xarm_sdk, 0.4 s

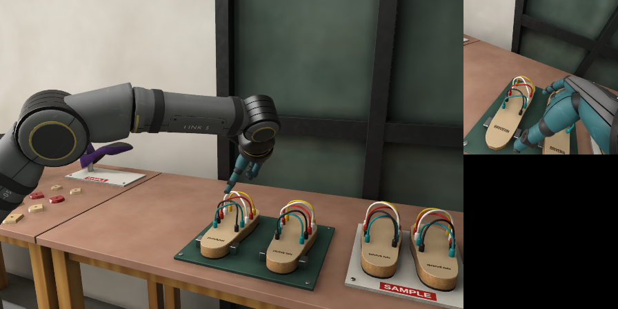R 484 -305 188, 6 45 -89, 99 -14 0, 61, tips 13 -11 103, 12 89 104, 5 37 62. Base. Camera -231 -589 454, 89 38 -26, 39 -92 -1
arm.set_servo_cartesian([483.9, -304.9, 188.4, -179.7, -27.1, 81.6])
arm.set_gripper_position(641)
arm.move_thumb(12.5, -10.7, 103.2)
arm.move_index(12.5, 88.5, 103.6)
arm.move_middle(5.1, 36.7, 62.3)
base.move(0.0, 0.0, 0.0)

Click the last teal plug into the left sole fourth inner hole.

arm.set_servo_cartesian([448.9, -304.5, 221.8, -179.5, -27.2, 81.7])
arm.set_gripper_position(638)
arm.move_thumb(12.5, -10.3, 102.8)
arm.move_index(12.4, 88.6, 103.5)
base.move(0.0, -0.1, 0.0)
